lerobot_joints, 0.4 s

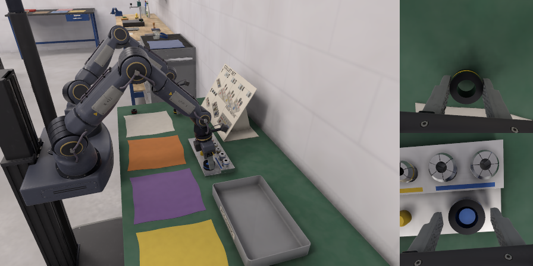R joints -12 48 -17 89 -12 35 9, 566 -201 900, 17 0 -99, 0 -100 0, 64. L joints 22 44 11 86 -38 44 15, 549 335 892, 13 1 -99, 9 -100 0, 41. Torso joints 562. Base. Camera 262 -1088 1596, 25 82 -51, 96 -29 0
{"right_j1.pos": -11.8, "right_j2.pos": 48.1, "right_j3.pos": -17.4, "right_j4.pos": 88.9, "right_j5.pos": -12.1, "right_j6.pos": 34.8, "right_j7.pos": 8.9, "right_grip.pos": 59, "left_j1.pos": 22.4, "left_j2.pos": 43.9, "left_j3.pos": 11.3, "left_j4.pos": 86.3, "left_j5.pos": -38.5, "left_j6.pos": 43.5, "left_j7.pos": 15.3, "left_grip.pos": 38, "t1.pos": 562.3, "forward.pos": 0.0, "left.pos": 0.0, "turn_left.pos": 0.0}

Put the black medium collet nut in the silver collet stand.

{"right_j1.pos": -12.6, "right_j2.pos": 41.0, "right_j3.pos": -16.8, "right_j4.pos": 91.9, "right_j5.pos": -13.5, "right_j6.pos": 39.3, "right_j7.pos": 5.2, "right_grip.pos": 59, "left_j1.pos": 16.3, "left_j2.pos": 39.9, "left_j3.pos": 12.4, "left_j4.pos": 88.3, "left_j5.pos": -37.8, "left_j6.pos": 47.5, "left_j7.pos": 17.8, "left_grip.pos": 29, "t1.pos": 562.2, "forward.pos": 0.0, "left.pos": 0.0, "turn_left.pos": 0.0}
